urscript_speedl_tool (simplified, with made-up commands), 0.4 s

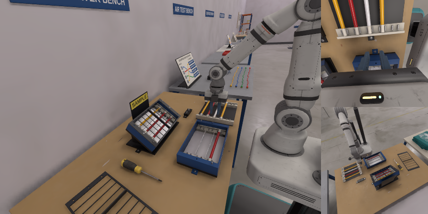R 269 434 734, 0 100 -2, 87 -1 -49, 26. Base. Camera 532, -4 46 89, 100 8 0

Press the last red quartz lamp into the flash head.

speedl(in_tool([0.214, -0.055, -0.001, 0.00, 0.00, 0.00]), a=5)
rq_move(195)
set_base([0.000, 0.000, 0.000])
